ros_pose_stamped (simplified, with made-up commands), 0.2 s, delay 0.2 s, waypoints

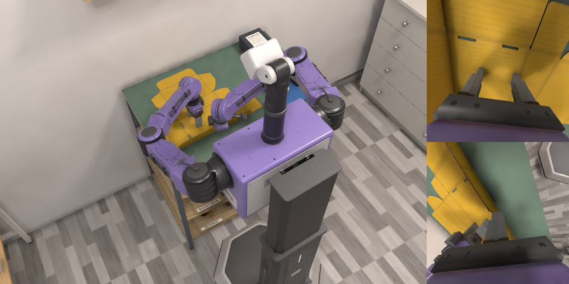R 414 -7 81, 36 -6 -93, -87 34 -36, 0. L 552 30 15, 0 0 -100, 100 -1 0, 60. Base. Camera -556 495 1475, 53 -26 -81, -51 -86 -6
right_pose: {position: {x: 0.4137, y: -0.0070, z: 0.0809}, orientation: {x: -0.561, y: 0.806, z: -0.130, w: 0.132}}
right_gripper: {position: 0.0000}
left_pose: {position: {x: 0.5522, y: 0.0301, z: 0.0148}, orientation: {x: 0.711, y: 0.703, z: -0.001, w: 0.002}}
left_gripper: {position: 0.0604}
base: {forward: 0.0000, left: 0.0000, turn_left: 0.000}

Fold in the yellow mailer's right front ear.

right_pose: {position: {x: 0.3953, y: -0.0541, z: 0.0913}, orientation: {x: -0.404, y: 0.905, z: -0.097, w: 0.094}}
left_pose: {position: {x: 0.5511, y: 0.0304, z: 0.0007}, orientation: {x: 0.711, y: 0.703, z: -0.002, w: 0.001}}
left_gripper: {position: 0.0620}
base: {forward: -0.0001, left: 0.0000, turn_left: 0.000}
